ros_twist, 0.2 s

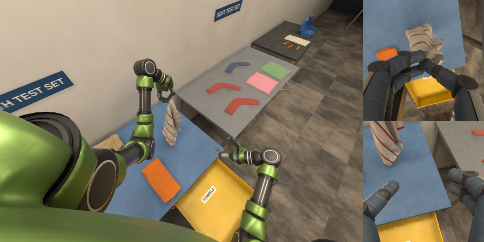R 491 -82 1121, 55 63 -55, 79 -60 11, 70, tips 0 -44 145, 12 43 146, -12 43 146. L 589 291 1252, 4 -1 -100, 64 -77 4, 0, tips 0 4 142, 12 -6 144, -12 -5 144. Base. Head 20 55. Camera 102 25 1823, 54 20 -82, 34 -94 0

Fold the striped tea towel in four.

right_twist: {linear: {x: 0.013, y: 0.024, z: -0.001}, angular: {x: 0.09, y: -0.44, z: 0.32}}
right_gripper: {position: 0.072}
right_thumb: {thumb_x: 0.000, thumb_y: 0.000, thumb_z: 0.000}
right_index: {index_x: 0.000, index_y: 0.000, index_z: 0.000}
right_middle: {middle_x: 0.000, middle_y: 0.007, middle_z: 0.000}
left_twist: {linear: {x: -0.037, y: -0.044, z: 0.016}, angular: {x: -0.05, y: -0.18, z: -0.20}}
left_gripper: {position: 0.000}
left_thumb: {thumb_x: 0.000, thumb_y: 0.000, thumb_z: 0.000}
left_index: {index_x: 0.000, index_y: 0.000, index_z: 0.000}
left_middle: {middle_x: 0.000, middle_y: 0.000, middle_z: 0.000}
cmd_vel: {linear: {x: 0.000, y: 0.000}, angular: {z: 0.00}}
head: {pan: 0.00, tilt: 0.00}
